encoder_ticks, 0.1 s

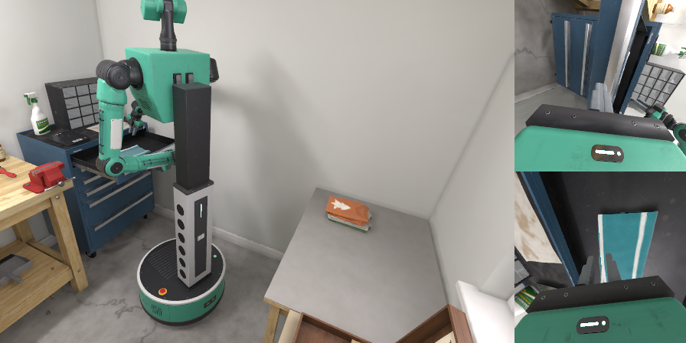R joints 70 23 -107 85 49 -53 -26, 635 -61 1009, 37 11 -92, -88 -27 -38, 22. L joints 0 13 -86 94 -57 -96 15, 276 11 924, 83 25 -50, 48 15 87, 0. Torso joints 942. Base. Camera -1133 772 1740, 54 -70 -47, -75 -65 10
2842,2309,830,3019,2605,1448,1757,22,2053,2194,1069,3112,1399,951,2213,0,942,0,0,2048

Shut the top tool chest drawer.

2842,2308,830,3018,2605,1449,1756,22,2065,2198,1074,3103,1405,963,2221,0,942,0,0,2048
